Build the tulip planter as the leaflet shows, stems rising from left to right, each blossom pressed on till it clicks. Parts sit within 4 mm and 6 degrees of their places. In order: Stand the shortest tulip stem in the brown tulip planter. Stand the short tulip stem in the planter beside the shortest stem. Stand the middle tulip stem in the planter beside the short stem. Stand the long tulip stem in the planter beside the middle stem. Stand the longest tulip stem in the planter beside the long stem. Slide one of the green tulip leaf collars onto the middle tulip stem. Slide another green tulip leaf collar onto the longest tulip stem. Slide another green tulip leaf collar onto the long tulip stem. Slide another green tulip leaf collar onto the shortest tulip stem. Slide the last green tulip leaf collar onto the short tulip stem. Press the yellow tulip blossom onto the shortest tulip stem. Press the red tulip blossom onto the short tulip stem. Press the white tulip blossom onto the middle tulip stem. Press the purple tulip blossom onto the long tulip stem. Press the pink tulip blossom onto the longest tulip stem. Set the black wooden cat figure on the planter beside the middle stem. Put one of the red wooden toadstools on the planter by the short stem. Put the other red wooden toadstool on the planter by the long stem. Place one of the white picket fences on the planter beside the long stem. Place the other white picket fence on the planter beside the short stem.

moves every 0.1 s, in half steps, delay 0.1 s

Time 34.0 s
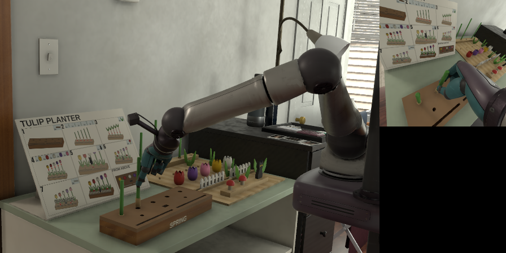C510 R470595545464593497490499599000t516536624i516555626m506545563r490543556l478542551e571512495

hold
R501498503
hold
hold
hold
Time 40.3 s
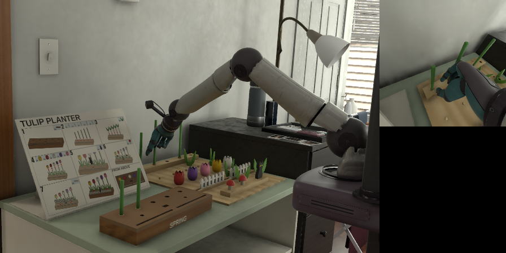C510 R463602664454589497494500600009t515530624i515564626m507543574r490541566l479539560e542514581

R502500501
hold
hold
R492506499
R479514499
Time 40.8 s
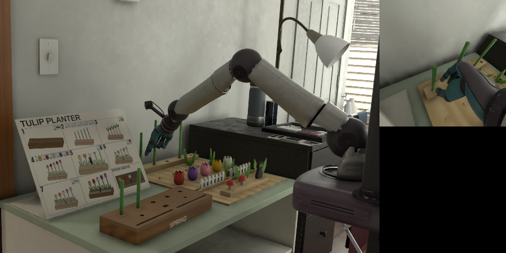C510 R462602664454589497494500600009t515530624i515564626m507543574r490541566l479539560e542514581

R471522498
R471520498
R482514498
hold
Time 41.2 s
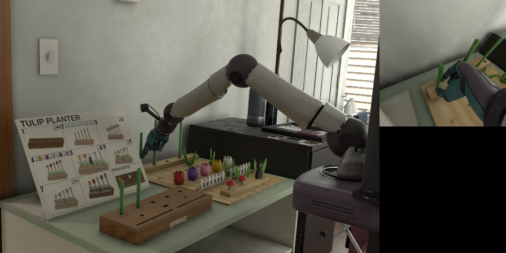C510 R457606664455589497494500600009t515530624i515564626m507543574r490541566l479539560e539519581

hold
R502498501
Rt500504500i501495500
hold
Ri501494500
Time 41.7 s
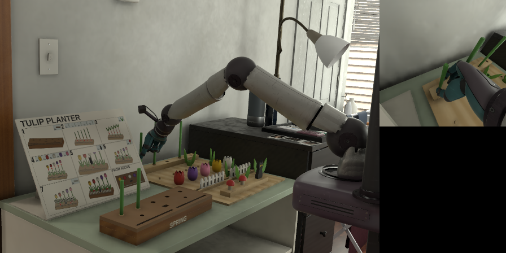C510 R457606664454589497494500600006t515531624i516562626m507543574r490541566l479539560e539520581

Rt500503500i500494500
Rt500503500i500495500
Rt499503500i500494499
Rt500503499i501495498
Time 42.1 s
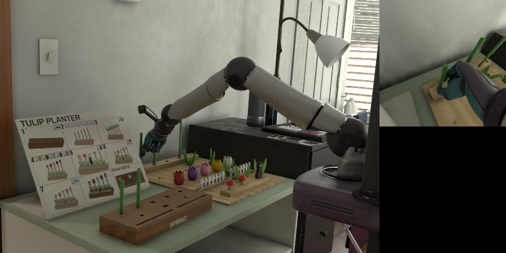C510 R457606664454589497494500600001t515534624i516556626m507543574r490541566l479539560e539520581

Rt501508497i502491496m500500497r500500498l500500498
Rt501514495i502487494r500500497
Ri502487495m500500497l501500497
R502496501m500500497r500500497l501501497
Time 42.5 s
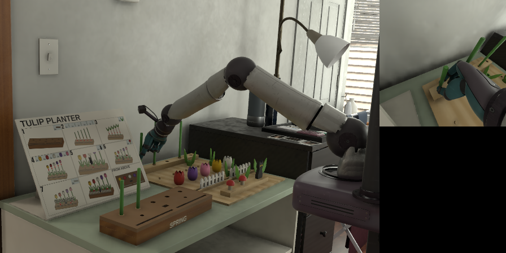C510 R457606664454589497494500600000t515535624i516555625m507544571r490541563l479539558e539520581

R502486501t502513496m500500497r500500497
R502474501m500500497l500500498
R502464501m500500497r500500497l500500498
R504462499
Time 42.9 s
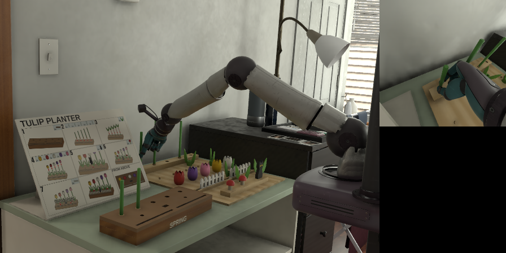C510 R457604664454589497494500600000t515535624i516555625m507544568r490541561l479540555e539518580

R504472499m500500497r500501497l500501498
hold
R502492501m500500497r500501498l500501498
hold
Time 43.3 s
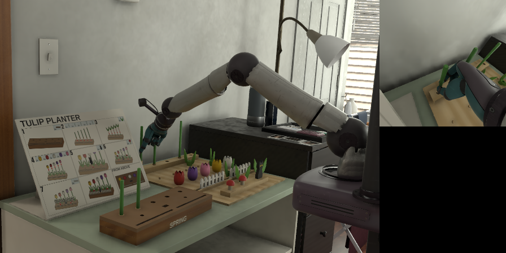C510 R457600664454589497494500600000t515535624i516555625m507544565r490541558l478541552e540516580

hold
Rm500501499r500501499l500501499
R507490492
R512476477
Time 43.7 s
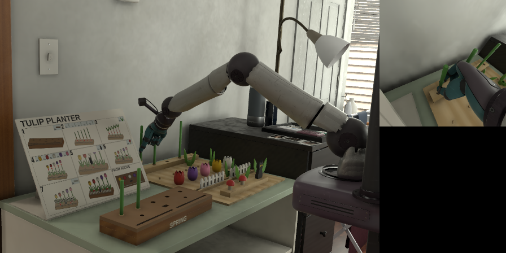C510 R457599664454589497494500600000t515535624i516555625m507545563r490542556l478542551e541516580

R524462449
R535454419
R544452392
R549456377
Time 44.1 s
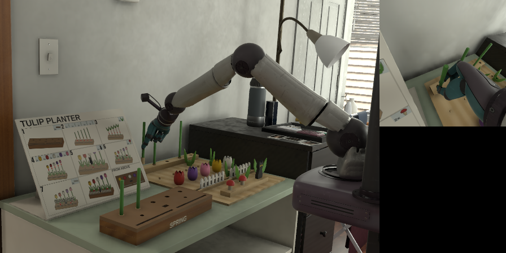C510 R463592649454589497494500600000t515535624i516555625m507545563r490542556l478542551e544507569

R548460369501498498500
R541468364
R532474361
R524480360498498499500
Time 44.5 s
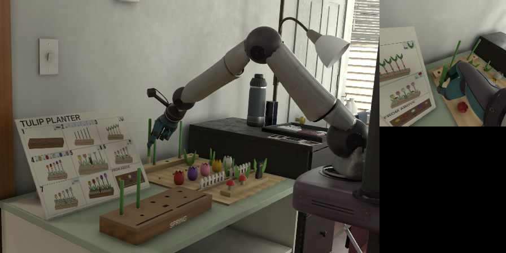C510 R469587629455589497493499600000t515535624i516555625m507545563r490542556l478542551e551498550

R518486358
R516492357500498500500
R517496355500498500500
R519500356500498500500e547504396
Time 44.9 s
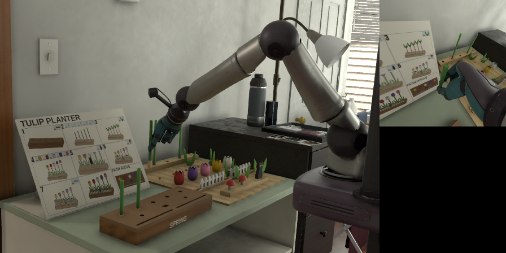C510 R471585605454589497492500600000t515535624i516555625m507545563r490542556l478542551e558496530

R522504357
R524508358500498500500
R526512359
R526514359500498500500
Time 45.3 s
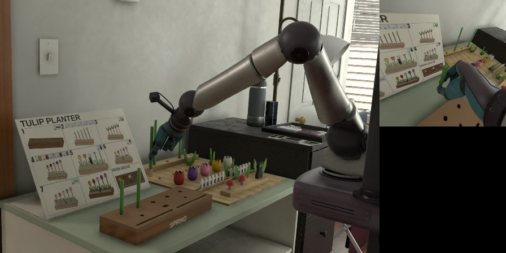C510 R475587578454589496491500600000t515535624i516555625m507545563r490542556l478542551e567498513

R525522373
R522530393500498500500
R517534428
R510532459
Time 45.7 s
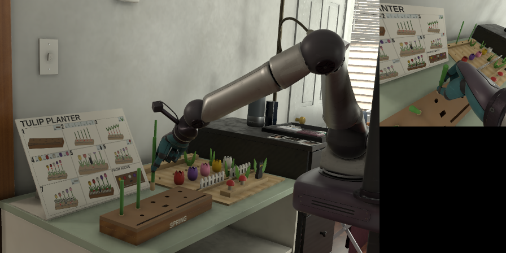C510 R478592561454589496490499599000t515535624i516555625m507545563r490542556l478542551e575503500

R505524485
R501516496
R500510500
hold
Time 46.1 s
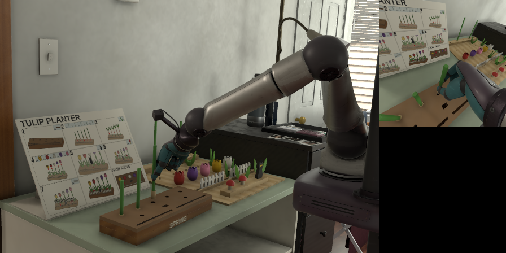C510 R479595560455589496490499599000t515535624i516555625m507545563r490542556l478542551e575505499

R502500501
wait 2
R504500501498500499500
R504504499496500499500
Rt503514495i502488495
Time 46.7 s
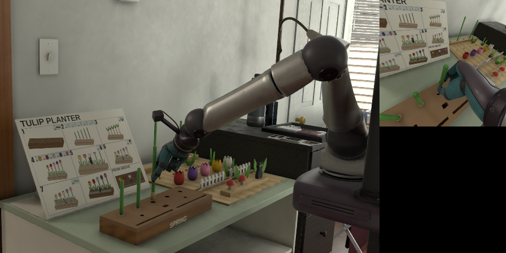C510 R479595560455589495490501599000t515535624i516555625m507545563r490542556l478542551e574505499

R504504501
R502504501
R502508501
R502512501
